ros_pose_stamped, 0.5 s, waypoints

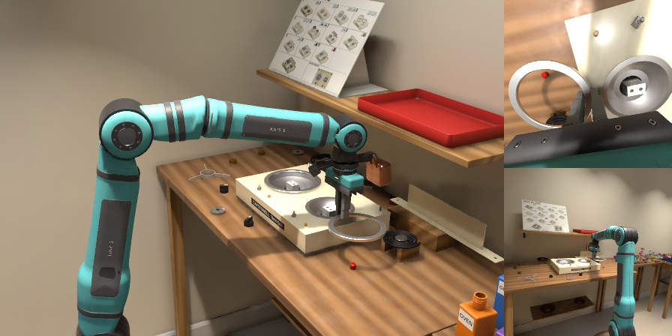R 610 -354 102, -1 0 -100, 33 95 0, 13. Base. Camera -606 -1194 826, 67 64 -38, 69 -72 -1
pose: {position: {x: 0.6097, y: -0.3545, z: 0.1019}, orientation: {x: -0.165, y: -0.986, z: 0.001, w: 0.002}}
gripper: {position: 0.0130}
base: {forward: 0.0000, left: 0.0000, turn_left: 0.000}

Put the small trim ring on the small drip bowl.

pose: {position: {x: 0.6728, y: -0.2333, z: 0.1109}, orientation: {x: -0.165, y: -0.986, z: -0.001, w: 0.001}}
gripper: {position: 0.0004}
base: {forward: -0.0001, left: 0.0001, turn_left: 0.000}
